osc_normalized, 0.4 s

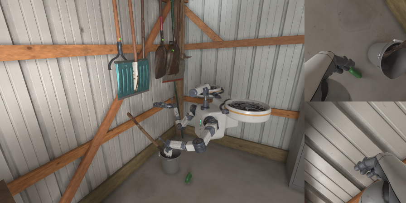R 419 -475 910, 93 37 -1, 37 -92 12, 89, tips 15 -5 125, 21 99 126, 4 99 125, -12 100 122, -27 99 105. L 381 42 659, -59 -72 -36, -50 -1 86, 96, tips 15 12 123, 21 -106 124, 4 -106 125, -13 -107 122, -28 -104 102. Camera 675 1233 1533, -12 -94 -31, -99 14 -5

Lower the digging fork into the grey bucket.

[0.011, 0.034, 0.594, -0.018, -0.063, -0.277, -0.86, 0.000, 0.000, 0.000, 0.000, 0.000, 0.000, 0.000, 0.000, 0.000, 0.000, 0.000, 0.000, 0.000, 0.000, 0.000, 0.000, 0.000, 0.000, 0.000, 0.000, 0.000, -1.00, 0.000, 0.000, 0.000, 0.000, 0.000, 0.000, 0.000, 0.000, 0.000, 0.000, 0.000, 0.000, 0.000, 0.000, 0.000]
